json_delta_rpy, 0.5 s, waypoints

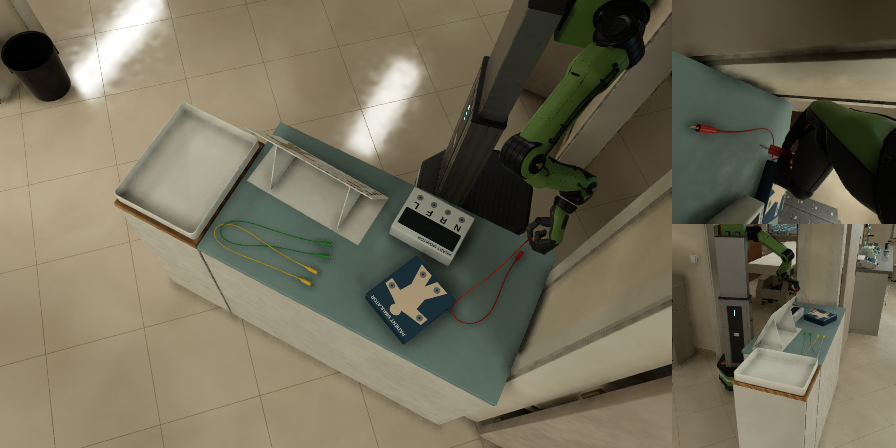R 51 -506 971, -70 -29 -65, 46 -88 -10, 1, tips 18 35 106, 19 57 108, 6 45 65, -10 43 57. Base. Camera -385 -1249 2526, -7 39 -92, 97 25 3

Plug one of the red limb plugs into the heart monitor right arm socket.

{"arm": {"position": {"x": -67.1, "y": -4.7, "z": 33.2}, "rotation": {"roll": -2.4, "pitch": 12.7, "yaw": 1.4}, "grip": 0.00, "thumb": {"thumb_x": 0.3, "thumb_y": 3.9, "thumb_z": -1.4}, "index": {"index_x": 0.2, "index_y": -4.0, "index_z": -1.9}, "middle": {"middle_x": 0.0, "middle_y": 0.0, "middle_z": 0.1}, "ring": {"ring_x": 0.0, "ring_y": 0.0, "ring_z": 0.1}}}
